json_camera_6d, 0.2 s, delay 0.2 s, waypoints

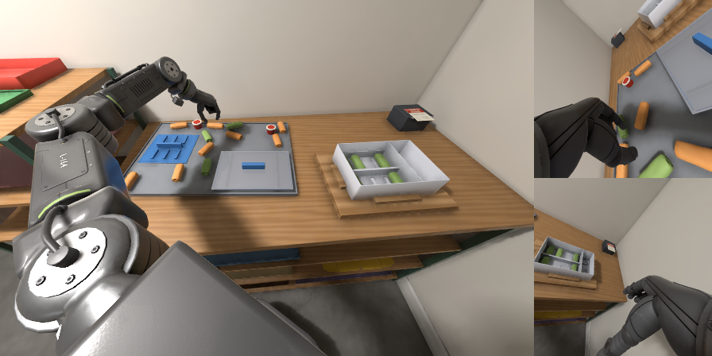R 454 24 89, 0 66 75, 54 -63 56, 81, tips 13 -10 103, 18 89 104, 3 90 105, -11 90 102, -24 88 86. L -214 -227 684, -5 57 82, -90 33 -29, 18, tips 12 -18 104, 12 -61 106, 5 -37 62, -9 -34 55, -18 -33 50. Base. Head 33 48. Camera 472, 0 -66 -75
{"right": {"position": [0.454, 0.024, 0.089], "rotation": [-0.840, -0.406, 0.359, 0.542, -0.628, 0.558], "gripper": 0.081, "thumb": [0.013, -0.010, 0.103], "index": [0.018, 0.089, 0.104], "middle": [0.003, 0.090, 0.105], "ring": [-0.011, 0.090, 0.102], "little": [-0.024, 0.088, 0.086]}, "left": {"position": [-0.214, -0.227, 0.684], "rotation": [0.434, 0.753, -0.495, -0.899, 0.330, -0.287], "gripper": 0.018, "thumb": [0.012, -0.018, 0.104], "index": [0.012, -0.061, 0.106], "middle": [0.005, -0.037, 0.062], "ring": [-0.009, -0.034, 0.055], "little": [-0.018, -0.033, 0.050]}, "base": [0.000, 0.000, 0.000], "head": [0.573, 0.844]}

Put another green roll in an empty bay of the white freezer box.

{"right": {"position": [0.454, 0.024, 0.089], "rotation": [-0.840, -0.406, 0.359, 0.542, -0.628, 0.558], "gripper": 0.081, "thumb": [0.013, -0.010, 0.103], "index": [0.018, 0.089, 0.104], "middle": [0.003, 0.090, 0.105], "ring": [-0.011, 0.090, 0.102], "little": [-0.024, 0.088, 0.086]}, "left": {"position": [-0.253, -0.205, 0.729], "rotation": [0.478, 0.742, -0.471, -0.876, 0.361, -0.321], "gripper": 0.019, "thumb": [0.012, -0.018, 0.104], "index": [0.012, -0.060, 0.106], "middle": [0.005, -0.037, 0.061], "ring": [-0.009, -0.034, 0.055], "little": [-0.018, -0.033, 0.049]}, "base": [0.000, 0.000, -0.001], "head": [0.566, 0.841]}
